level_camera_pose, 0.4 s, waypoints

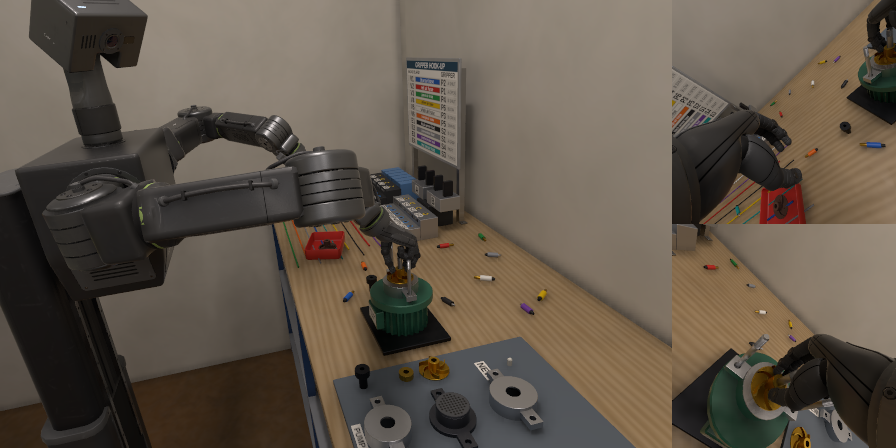R 95 453 856, 0 100 0, 97 0 23, 17, tips 12 23 105, 20 51 106, 6 53 106, -9 35 47, -18 35 43. L -73 364 1101, 0 100 0, -98 0 -22, 32, tips 12 -17 104, 20 -61 105, 5 -62 105, -8 -34 56, -18 -33 50. Base. Camera 604, -3 37 93, 100 9 0
R524613464500600500597500523017t500500500i500500500m500500500r500500500l500500500 L482591525500600500402500478032t500500500i500500500m500500500r500500500l500500500 B500500500

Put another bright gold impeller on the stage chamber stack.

R524599463500600500597500523036t500489500i500513500m500512500r500499503l500499503 Li500501500m500499500l499500500
